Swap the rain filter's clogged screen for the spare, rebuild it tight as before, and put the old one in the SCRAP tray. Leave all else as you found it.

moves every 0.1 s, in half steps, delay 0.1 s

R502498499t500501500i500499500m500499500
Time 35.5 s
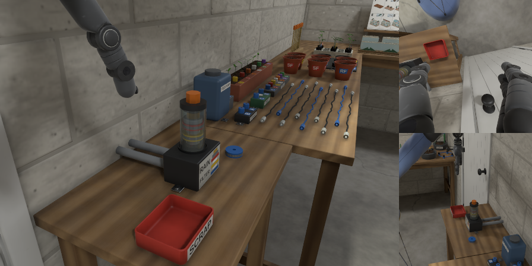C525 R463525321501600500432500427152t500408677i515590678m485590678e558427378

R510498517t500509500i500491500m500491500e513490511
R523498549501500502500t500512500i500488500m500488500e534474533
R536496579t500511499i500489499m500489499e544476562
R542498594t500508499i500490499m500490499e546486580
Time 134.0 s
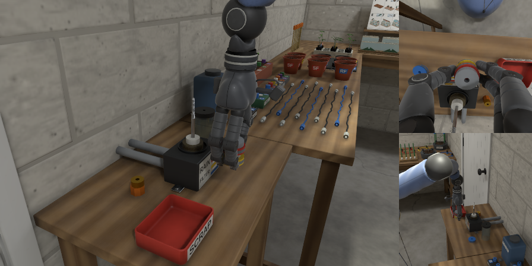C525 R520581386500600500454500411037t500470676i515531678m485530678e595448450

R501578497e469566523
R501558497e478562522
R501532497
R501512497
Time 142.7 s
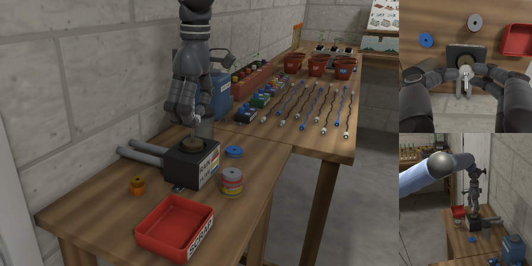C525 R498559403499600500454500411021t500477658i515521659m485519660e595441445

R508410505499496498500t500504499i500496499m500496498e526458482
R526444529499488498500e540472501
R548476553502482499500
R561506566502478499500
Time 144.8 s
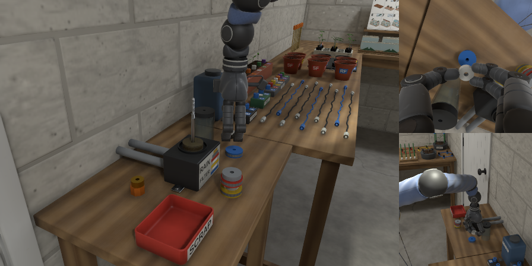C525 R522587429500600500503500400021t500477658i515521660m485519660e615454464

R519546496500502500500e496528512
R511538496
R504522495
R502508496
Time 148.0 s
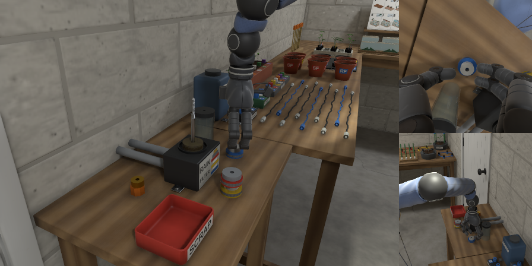C525 R526586429500600500502500400038t500469659i515530660m485530660e618453465

R500474496
hold
hold
hold
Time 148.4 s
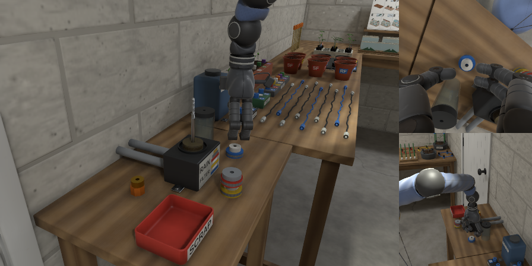C525 R526584429500600500502500400037t500469659i515529660m485529660e619451464

Rt500498502i500502502m500502502
Rt500487512i500515512m500515512
Rt500463520i500537519m500538519
Rt500451516i500547516m500547516
Rt500458506i500540506m500541506
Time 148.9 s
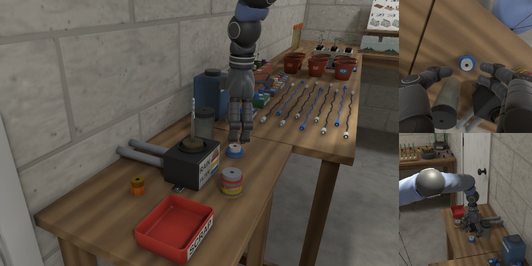C525 R526584429500600500502500400086t500446676i515554677m485554677e619451464

Rt500476499i500522500m500522500
Rt500486498i500514498m500514498
hold
hold
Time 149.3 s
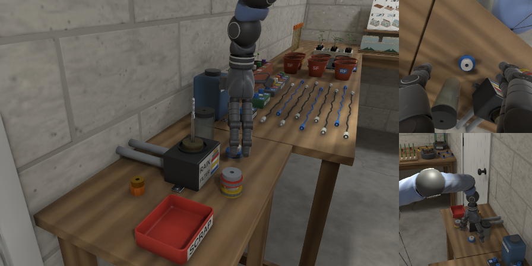C525 R526584429500600500502500400152t500410677i515588679m485588678e619451464

R498462497t500511500i500491500m500490500
R497426495i500488500m500488500
R493402488499500498500t500510499i500489500m500489500e518452475
R487394482t500507498i500490499m500490499e511448468
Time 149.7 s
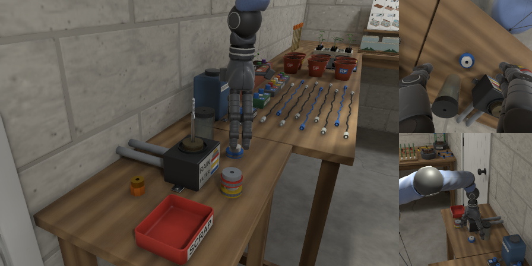C525 R525574429500600500502500400139t500419678i515580679m485580679e622445461

R475394473t500507499i500490499m500489499e500450465
R465402465t500507500i500490500m500489500e485454463
R451418453499500498500t500507500i500489500m500488500e466462459
R438434439t500507500i500488500m500487500e448472456
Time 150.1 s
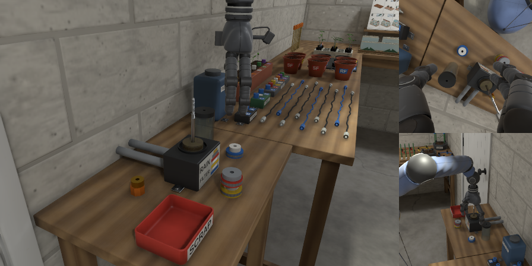C525 R519553423500600499502499400119t500427677i515568678m485567678e619434452

R430452430t500508500i500489500m500488500e435480453
R426464427498500501500t500508500i500488500m500488500e430486453
R430486430t500508500i500488500m500488500
R441512440t500509500i500488500m500488500
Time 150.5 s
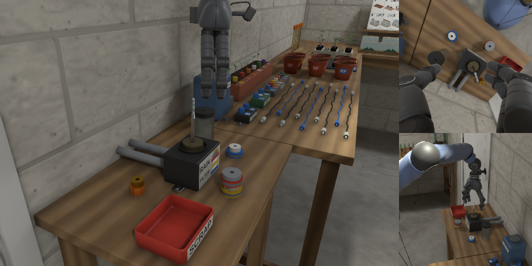C525 R502543407501600498502498400092t500437677i515552678m485550678e604430442

R465552465498500501500t500509500i500488500m500488500
R488586488t500510500i500488500m500489500e467550522
R502604499498500501500t500509500i500495500m500495500e472558531
R502600499498500501500t500511500i500495500m500495500e474558530
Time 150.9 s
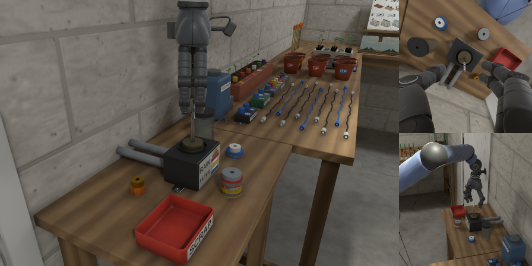C525 R497557402501600497502497400070t500447677i515540678m485539678e595439444

R502580499t500512500i500496500
R502556496t500512500
R501526497t500502499i500496499m500497499
R501506497t500503500i500499500m500499500
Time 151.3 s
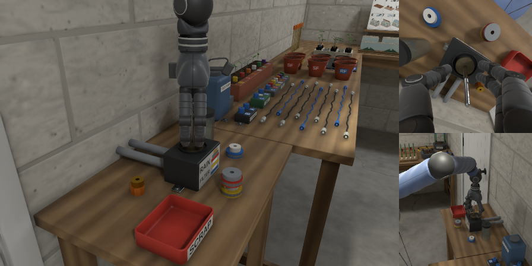C525 R497573402501600497502497400052t500461677i515536678m485535678e591447447

Rt500502500i500498500m500499500
Rt500507500i500497500m500497500
R499498498t500505500i500496500m500497500
Rt500505500i500495500m500496500
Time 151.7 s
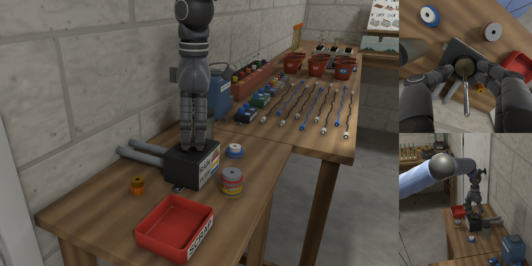C525 R498573402500600497502497400047t500464677i515533678m485533678e591447447

Rt500505500i500495500m500496500
Rt500505500i500495500m500496500
Rt500505500i500495500m500496500
Rt500499500i500495500m500496500
